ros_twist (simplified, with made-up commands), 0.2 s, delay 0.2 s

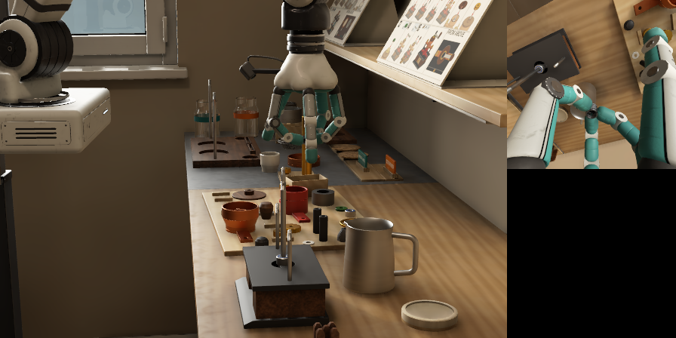R 558 -234 225, 0 0 -100, 94 33 0, 10, tips 0 -13 132, 95 -31 143, 8 11 132, -8 11 133, -89 -29 145. Base. Camera 471 -1559 488, 0 97 -22, 100 0 -1

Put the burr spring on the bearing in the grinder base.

twist: {linear: {x: -0.073, y: -0.223, z: 0.016}, angular: {x: -0.02, y: 0.03, z: -0.30}}
gripper: {position: 0.000}
thumb: {thumb_x: 0.000, thumb_y: 0.000, thumb_z: 0.000}
index: {index_x: 0.000, index_y: 0.000, index_z: 0.000}
middle: {middle_x: 0.000, middle_y: 0.000, middle_z: 0.000}
ring: {ring_x: 0.000, ring_y: 0.000, ring_z: 0.000}
little: {little_x: 0.000, little_y: 0.000, little_z: 0.000}
cmd_vel: {linear: {x: 0.000, y: 0.000}, angular: {z: 0.00}}
